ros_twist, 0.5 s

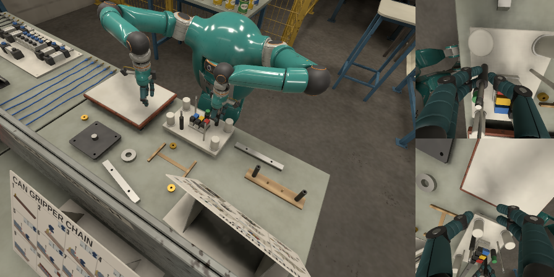R 487 -172 154, 0 -1 -100, -93 -37 1, 41, tips 0 -29 146, 12 29 147, -12 29 147. L 389 108 88, -5 1 -100, 99 -14 -5, 7, tips 0 12 145, 12 -12 146, -12 -12 146. Base. Camera 1024 277 765, -59 -19 -79, -40 91 8

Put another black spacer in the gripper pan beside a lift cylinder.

right_twist: {linear: {x: 0.000, y: 0.000, z: 0.000}, angular: {x: 0.00, y: 0.00, z: 0.00}}
right_gripper: {position: 0.034}
right_thumb: {thumb_x: 0.000, thumb_y: 0.002, thumb_z: -0.001}
right_index: {index_x: 0.000, index_y: 0.000, index_z: 0.000}
right_middle: {middle_x: 0.000, middle_y: 0.000, middle_z: 0.000}
left_twist: {linear: {x: 0.000, y: 0.000, z: 0.000}, angular: {x: 0.00, y: 0.00, z: 0.00}}
left_gripper: {position: 0.025}
left_thumb: {thumb_x: 0.000, thumb_y: 0.028, thumb_z: 0.003}
left_index: {index_x: 0.000, index_y: -0.028, index_z: 0.002}
left_middle: {middle_x: 0.000, middle_y: -0.027, middle_z: 0.002}
cmd_vel: {linear: {x: 0.000, y: 0.000}, angular: {z: 0.000}}
